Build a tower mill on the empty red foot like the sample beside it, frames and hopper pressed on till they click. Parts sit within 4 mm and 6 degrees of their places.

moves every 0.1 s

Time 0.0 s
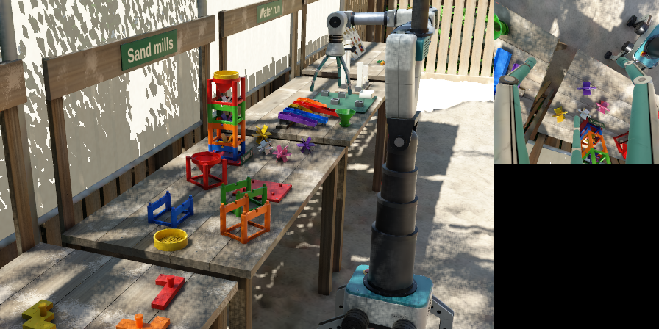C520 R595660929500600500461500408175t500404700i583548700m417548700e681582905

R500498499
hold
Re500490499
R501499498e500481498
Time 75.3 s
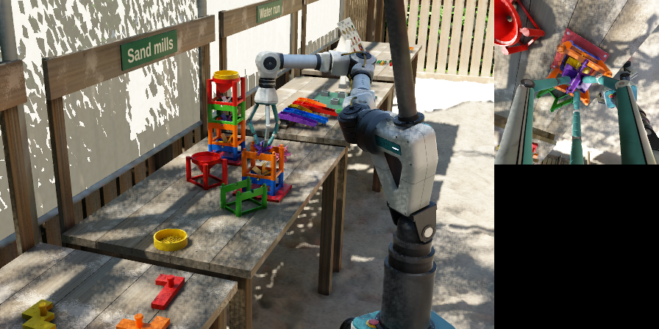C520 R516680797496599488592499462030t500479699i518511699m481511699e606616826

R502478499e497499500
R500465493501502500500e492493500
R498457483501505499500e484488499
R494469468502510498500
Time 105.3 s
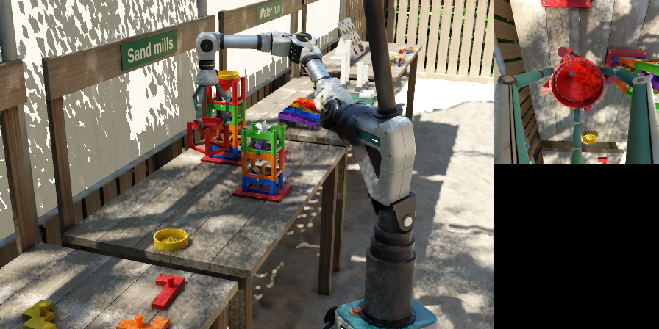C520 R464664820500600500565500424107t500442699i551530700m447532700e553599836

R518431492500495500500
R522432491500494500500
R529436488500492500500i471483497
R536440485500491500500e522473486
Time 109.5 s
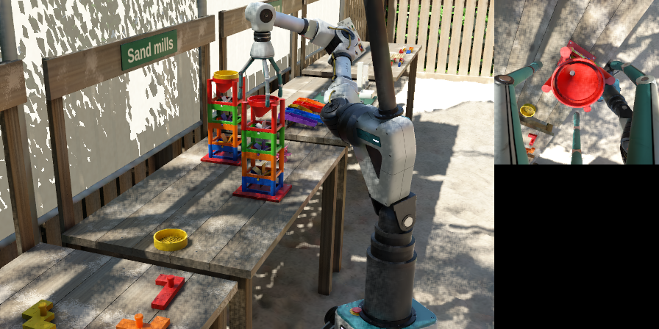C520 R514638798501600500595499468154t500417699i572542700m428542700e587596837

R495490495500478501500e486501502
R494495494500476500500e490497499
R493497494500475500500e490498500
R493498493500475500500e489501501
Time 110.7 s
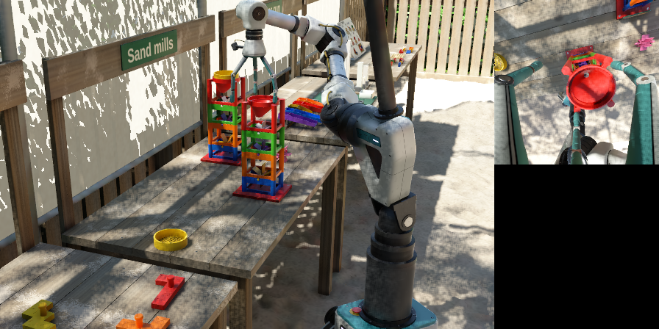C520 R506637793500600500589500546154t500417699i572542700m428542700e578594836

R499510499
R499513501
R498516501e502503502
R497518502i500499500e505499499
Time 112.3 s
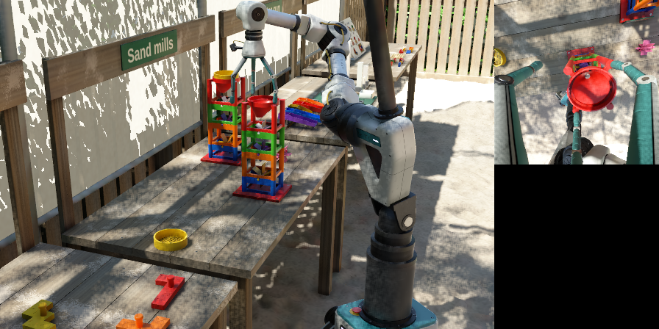C520 R506637792500600500587500550153t500417699i572541699m428542699e581591834

R501485499t500502500i498499500m502499500
R499473497t500509501i489494502m510494502
R488468488500499500500t500502500i498499500m502499500
R475475478t500504500i497499500m503498500
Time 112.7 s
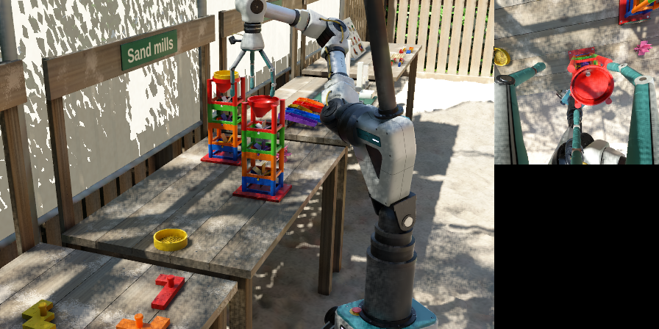C520 R504629791500600500587500550142t500422700i567538700m433539700e579587832

R463495469500498500500t500508501i491495501m509495501e462480482
R457516464500498500500t500501500i500500499m500500499e457485484
R455530462500497501500t500502500i498498500m503498500e454491486
R455536462t500497499i503501499m497501499e452495486
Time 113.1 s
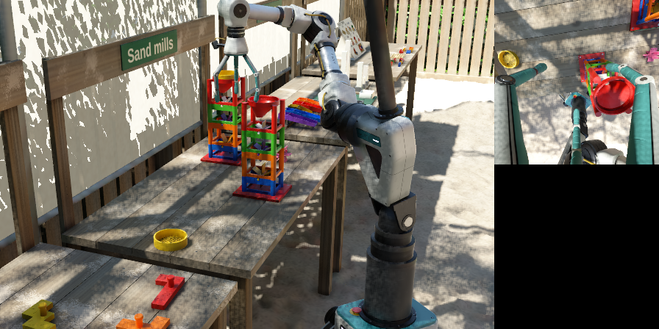C520 R489634779501600501585499552133t500426700i563536700m437536700e566581826

R456538461499498501500t500504500i495497500m505497500e451496483
R457539460499498501500t500500499i500501499m499501499
R459539458499497501500t500504500i496498500m504498500
R460539456499497501500t500499500i502501500m498501500
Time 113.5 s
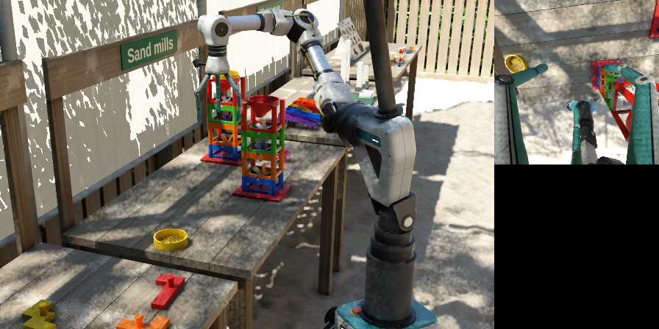C520 R474648766501600500584499555128t500429700i560535700m440535700e550578819

R462539455499497501500
R463539454t500499500i502501500m498501500
R466539452499497501500t500501500e448510471
R468539451t500502500i499500500m501500500e448512469
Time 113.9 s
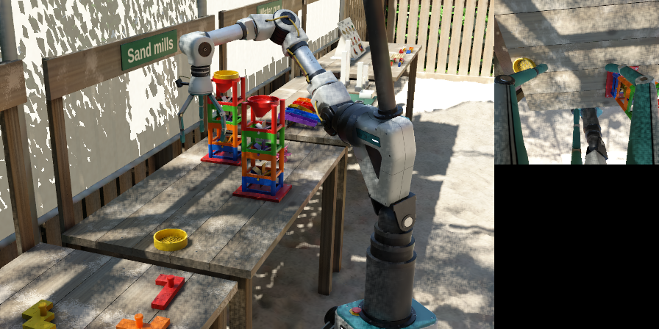C520 R462661751501600500582499557131t500428700i562536700m438536700e533577808

R470539449499497501500t500504500i494497500m506497500e448518470
R473539448t500501500i499499500m501499500e449521468
R476539446500497501500t500504500i496498500m504498500e450526468
R478539445t500500499i501501500m499501500e452528466
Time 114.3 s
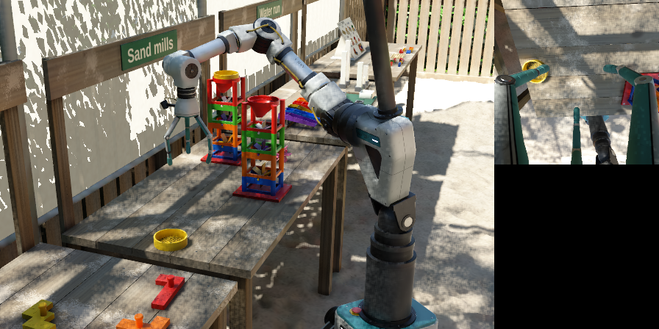C520 R452674733501600501580499560122t500432700i558534700m442534700e517583797

R481538443499497501500t500499500e455530465
R484538442t500499500i501501500m499500500e456534464
R486538442499497501500e457540465
R486538441e459543462
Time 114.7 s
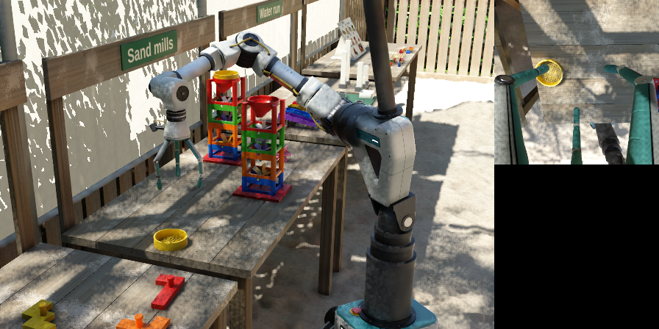C520 R446687714500600501578499562125t500431699i559535700m441534700e502593784

R487538442499498501500t500505500i494496500m506497500e463544461
R487539443499498500500t500501500i499499500m501500500e468541457
R489540450499498500500e474536458
R492540459499498501500e481530463
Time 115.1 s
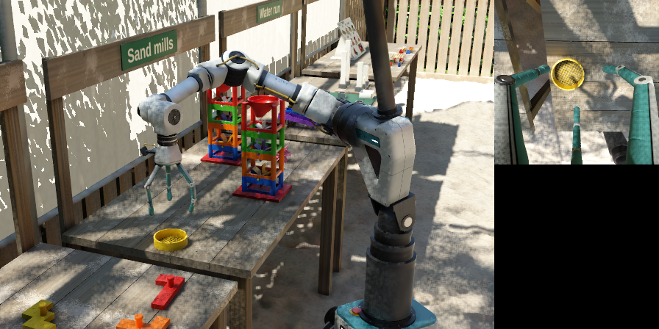C520 R441701696501600500577499564121t500432699i558533700m442534700e491605770

R495535473e487524475
R498525486e491518486
R500515495
R501509499
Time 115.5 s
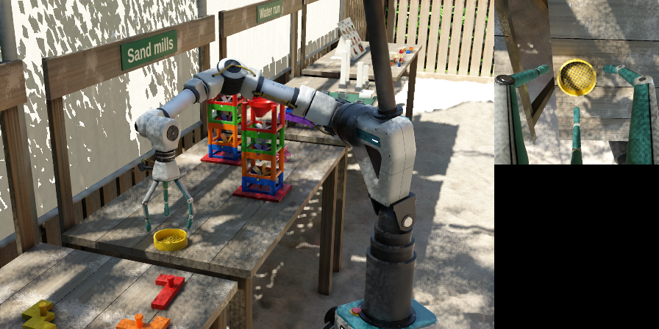C520 R440710691500600500576500565122t500432699i558534700m442534700e488611764

hold
R502500500500500500500
hold
hold
R504507499
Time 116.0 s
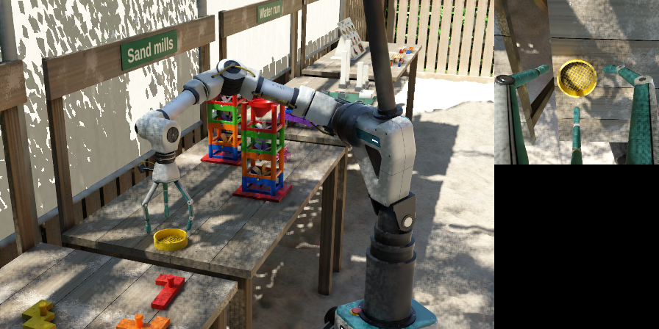C520 R440710691500600500576500565122t500432699i558534700m442534700e487612764

R506515499500499500500
R506523499
R504525500t500503500i499499500m502499500
R503522500t500505500i497498500m503498500
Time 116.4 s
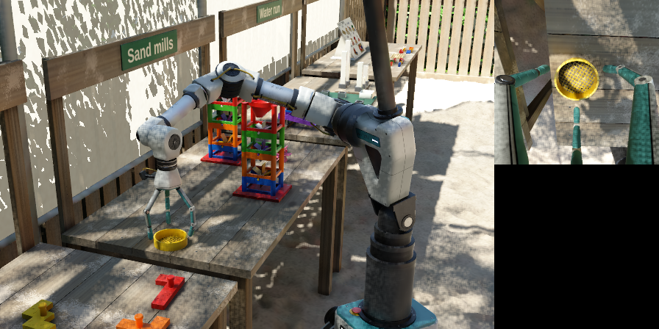C520 R441717691500600500576500565121t500433699i558534700m442534700e487614763

R502517500t500505500m503498500
R502510500t500505500i496498500m504498500
Rt500505500i496498500m504498500
R501500500t500505500i496498500m504498500
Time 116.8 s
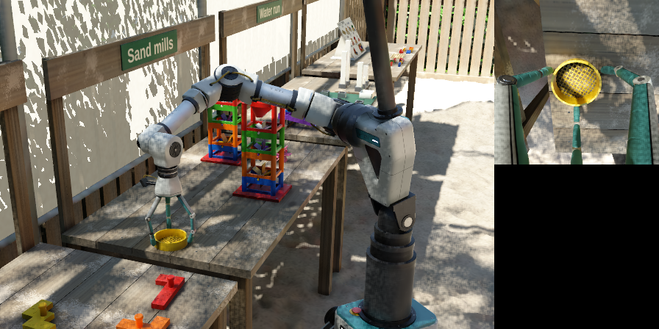C520 R441722691500600500576500565109t500440699i553531700m447531700e486616762

Rt500505500i496498500m504497500
Rt500505500i496498500m504497500
Rt500505500i496498500m504497500
Rt500501500i496497500m499500500
Rt500504500i495497500m505497500
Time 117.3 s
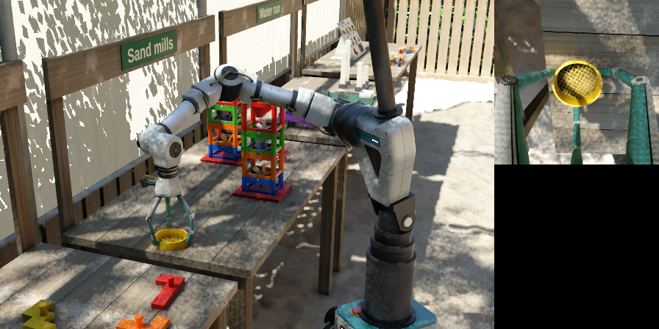C520 R441722691500600500576500565100t500445699i549529700m450529700e486616762

R501492500t500510499i489493499m513493499
R501480500t500516499i482489498m520489498e501498504
R502463500m519489498
R503447501i482489498
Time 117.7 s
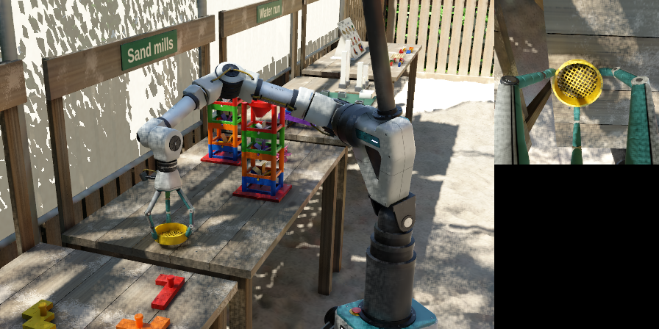C520 R441715691500600500576500565097t500447699i548528700m452529699e487614764

R504436503
R506430505500499500500m518488499
R508429508e512476513
R510430512501498500500
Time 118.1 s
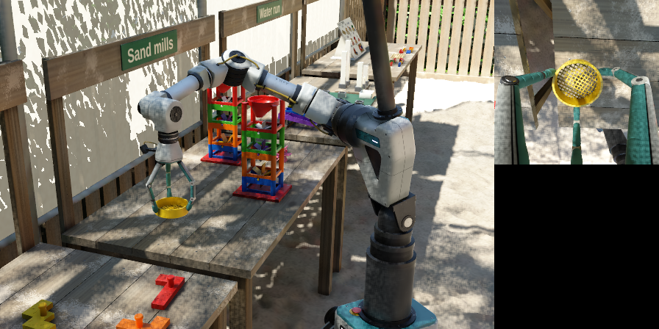C520 R443693693500600499575501566097t500447699i548528699m452528699e491604767

R513431516501498500500
R516434521501497500500
R520437526500496500500
R523441532500496500500e518485533
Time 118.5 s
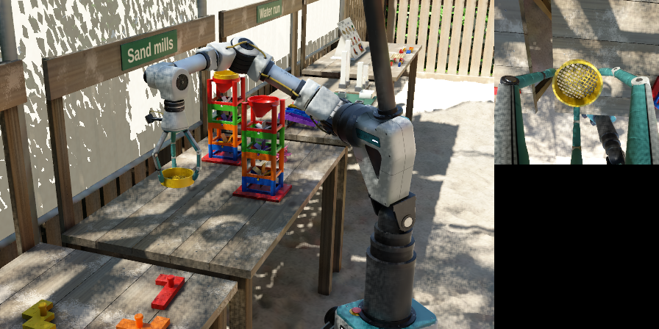C520 R448671701499600500573501569097t500447699i548528699m452528699e497596774

R528447538500495499500e519489538
R531455543500494499500e521493543
R535462548501494499500e523497547
R537466551501494500500
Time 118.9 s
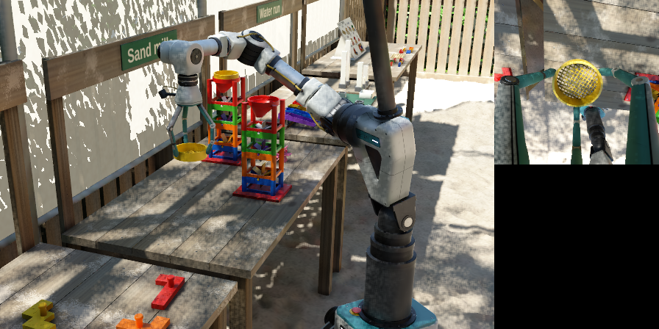C520 R458657715500600499568501573097t500447699i548528699m452528699e505592789

R538469552501493500500
R538471552501493500500
R538472552501493499500
R538472552501493499500
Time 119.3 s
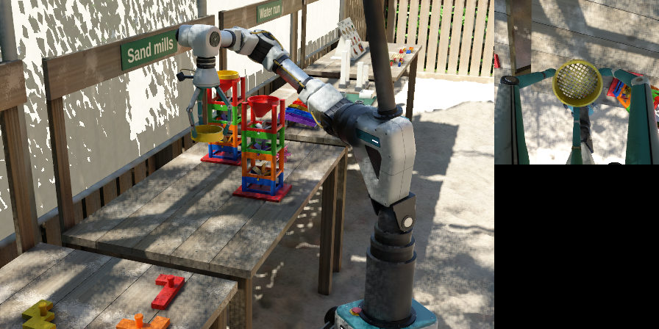C520 R470647733499600500562501578097t500447699i548528699m452528699e514594806

R538471552501493499500
R538471552500493499500e531513540
R538471552500493500500e537507537
R538471553501493500500e541504535
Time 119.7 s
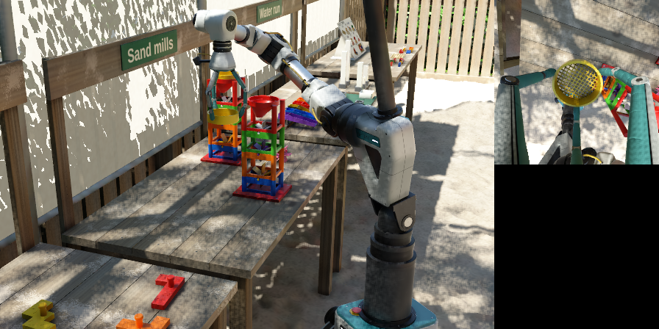C520 R482638750499600499556501583097t500447699i548528699m452528699e525598820

R538472551501493500500e541504531
R536473549501493499500e541504528
R535474547501493499500e548497524
R535473547501494499500e559488520
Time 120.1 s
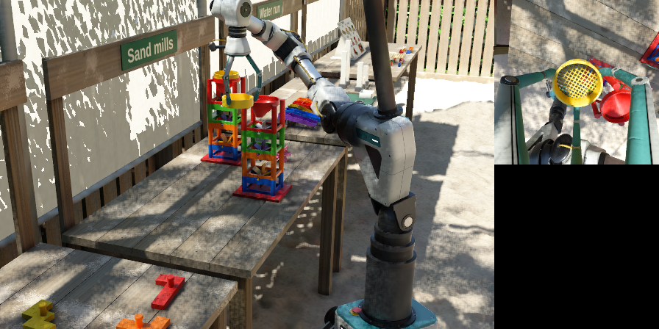C520 R493630767500600499549501587097t500447699i548528699m452528699e539598830

R536472548501494500500e570481515
R538471550501494500500e577477510
R538473552501493500500e581478504
R539478554500493500500i483488499m519490499e580483500
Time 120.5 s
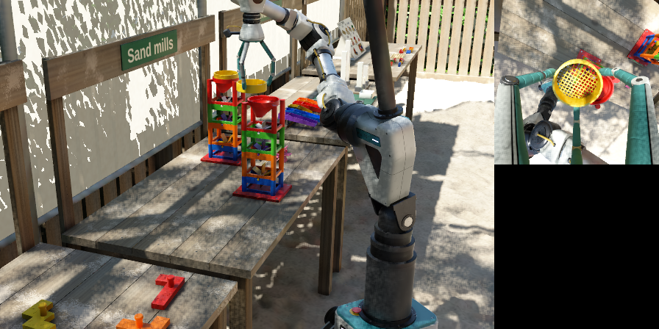C520 R505621784500600500542500591097t500447699i548528699m452528699e564591833

R537488551500493500500e572492499
R529509540e552508506
R519527526501497500500e530520512
R509531513i481489498m517488498e513522513
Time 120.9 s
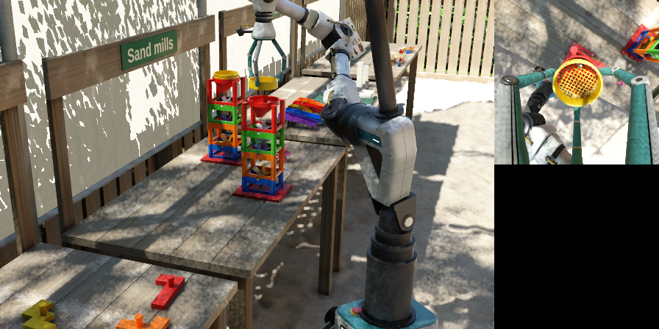C520 R514624797500600499537501593097t500447699i549528700m452529700e584591834

R504525504
R502514500
R502507499
hold
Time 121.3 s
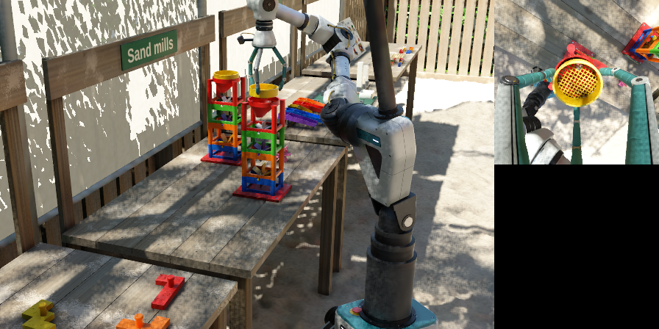C520 R515630797500600500537500593097t500447699i548528700m452528699e586595837

hold
hold
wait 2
R501502498
R501505496
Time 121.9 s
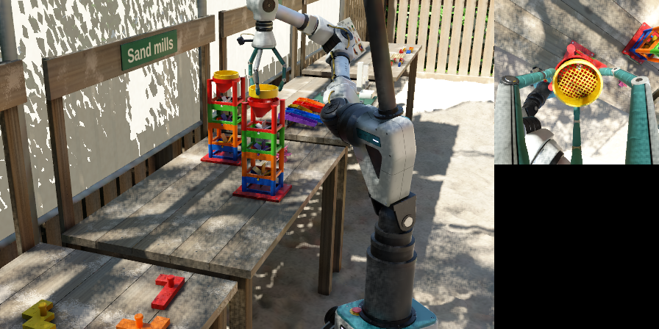C520 R515630797500600500537500593097t500447699i548528699m452528699e586595837

R501508496
R501509497
R502510499
R502511499t500511499i486492499m514492499
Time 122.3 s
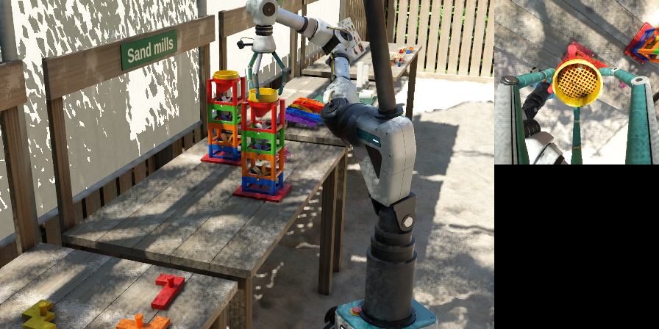C520 R514634797500600500537500593097t500447699i548528700m452528700e586597838

R502509499t500504500i495497500m505497500
R501506499t500499500i501500500m499500500
Rt500499500i501500500m499500500
Rt500498500i501501500m499501500
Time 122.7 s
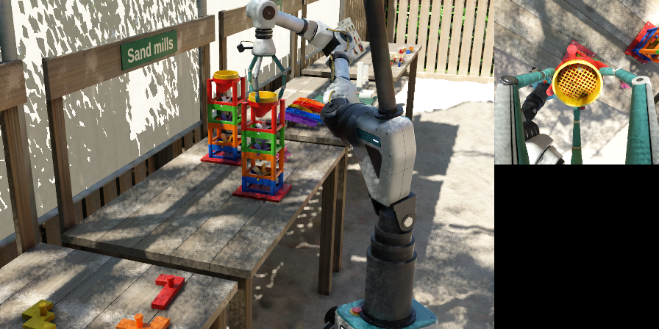C520 R514636796500600500537500593102t500444699i550529700m450529700e586598838

Rt500498500i502501500m498501500
Rt500493500i505503500m495503500
Rt500489500i509505500m491505500
Ri507503500m494503500
Ri503501500
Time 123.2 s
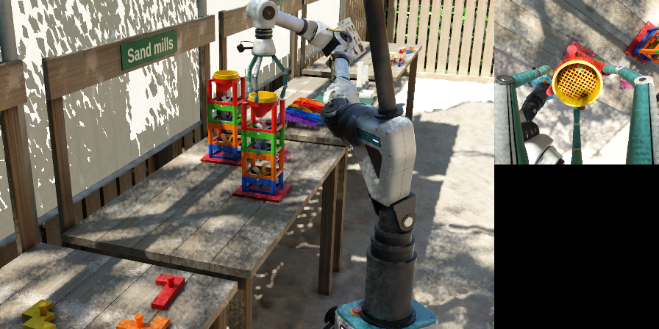C520 R514636796500600500537500593121t500434699i558534700m442534700e586598838

hold
R502498499t500495500i504502500m496503500
R502496499t500489500i509505500m491505500
R501496499500503500500t500485500i513508500m487507500
R498497498500508500500
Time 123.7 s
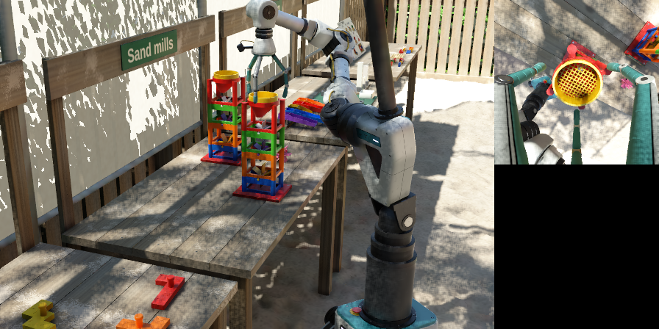C520 R514636796500600500537500593144t500421699i568539700m433539700e586598838

R495499496500513500500
R493500495500518500500
R492499494500521500500
R491499494500523501500
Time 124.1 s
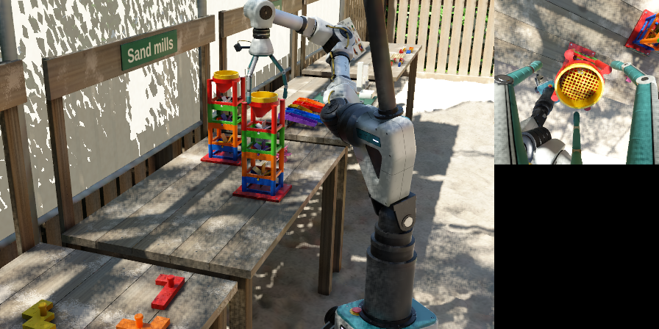C520 R512636795500600500553500585153t500417699i572542700m428541700e586594836

R491499494500523501500
R491499494500523501500e500483489
R491499494500523500500e499482488
R491499494500523500500e496487491
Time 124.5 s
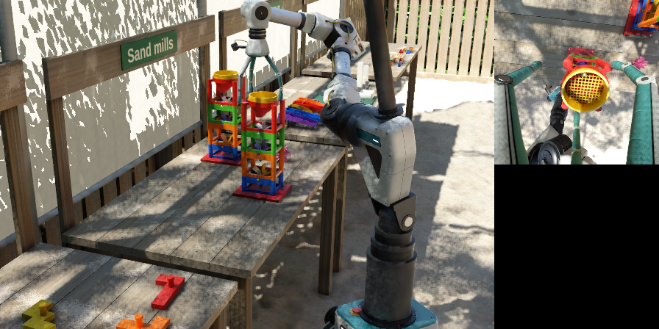C520 R508636794500600500574500567153t500417699i572542700m428541700e586588832

R492501495500520500500e491496498
R494503496500516500500e489504504
R496506497500510500500e491507506
R498509498
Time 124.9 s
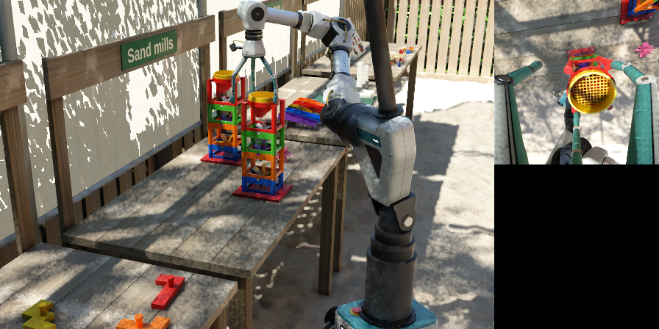C520 R506637792500600500586500551153t500417699i572542700m428541700e583587831

R499512499500502500500
R498515501
R498516502
R498517502i500499500
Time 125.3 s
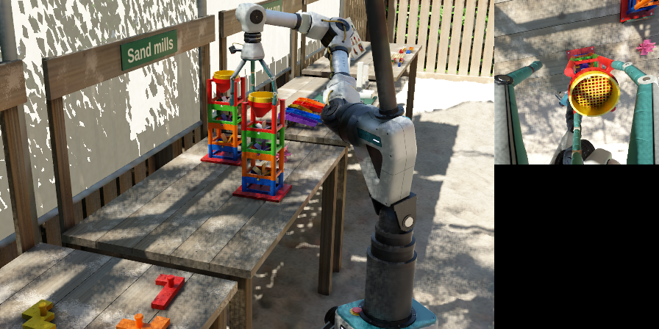C520 R505639792501600501587498550154t500417699i573543699m428543699e582587832

R499514502m499499501
R501506502
R503500501i499498502m499498502
R504495500498500504500i500497502
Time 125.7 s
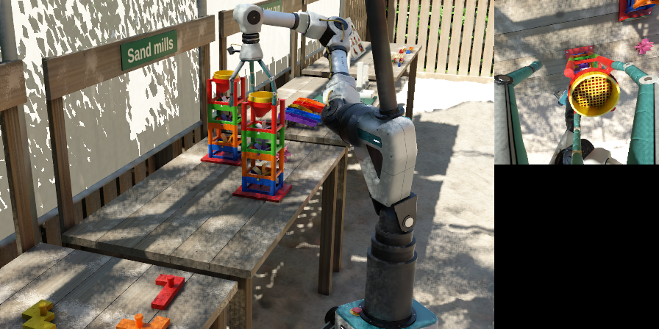C520 R505639792503600502587496549154t500417699i572543699m427543699e580587831

R504492499m500498501
R504492499
R503493499
Ri500501500
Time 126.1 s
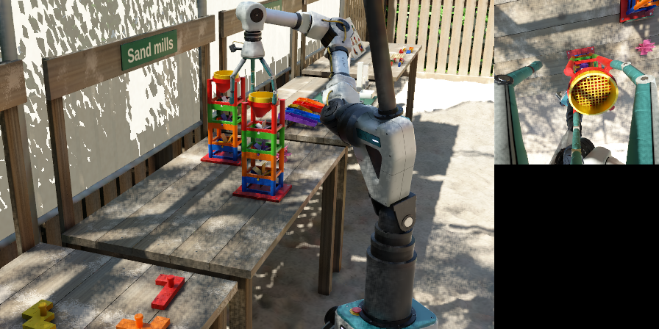C520 R505637792500600500587500549153t500417699i572540700m427541700e583587832

R502497499m500501499
hold
hold
hold
R501486499t500503500i498500499m503498500
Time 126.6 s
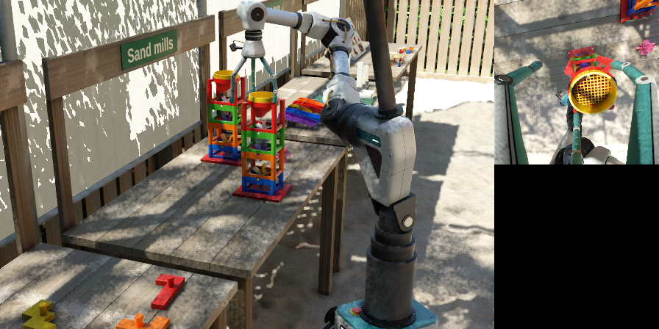C520 R506637792500600500587500549154t500417699i572541700m428542699e583587832

R503472498t500504501i497499501m505497502
R511459493t500510502i490494502m512493503
R521454487t500497500i502501500m497502500e505487490
R532454480t500493499i506503499m493504499e509491492
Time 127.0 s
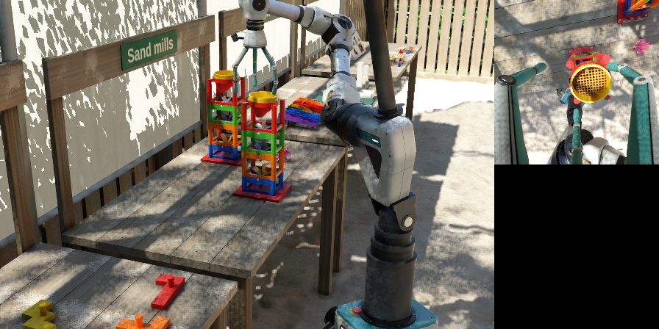C520 R508626790500600500587500549139t500423701i566538701m435537701e584583829

R539458476t500494499i506503498m493504498e505498499
R539465476t500495500i505503499m495503499e505500499
R534472479
R523482487
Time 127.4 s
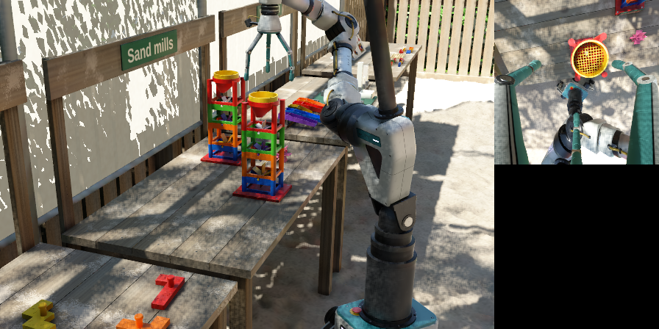C520 R520614783499600500587500549160t500413700i575543699m425543699e587582827

hold
hold
hold
R501499499
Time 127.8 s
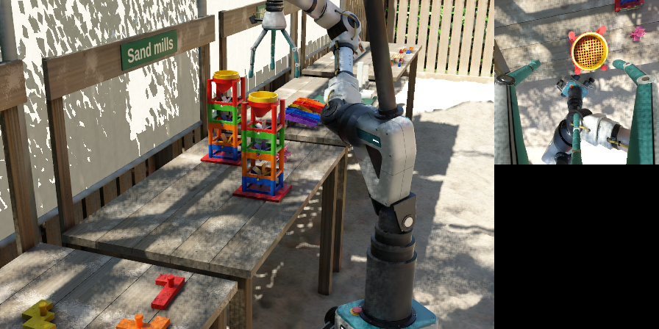C520 R522612781500600500587500549162t500413700i576544699m425543699e588581826

hold
hold
hold
hold
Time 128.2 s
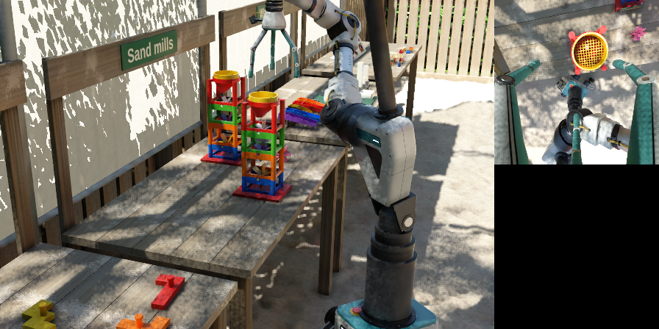C520 R522612781500600500587500549162t500413700i576544699m425543699e588581826

hold
hold
hold
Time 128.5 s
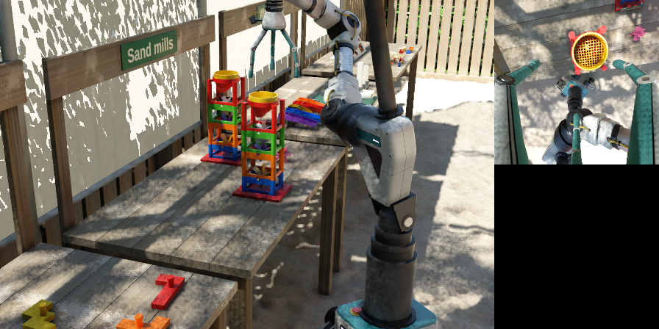C520 R522612781500600500587500549162t500413700i576544699m425543699e588581826

hold
hold
hold
R502499499
done
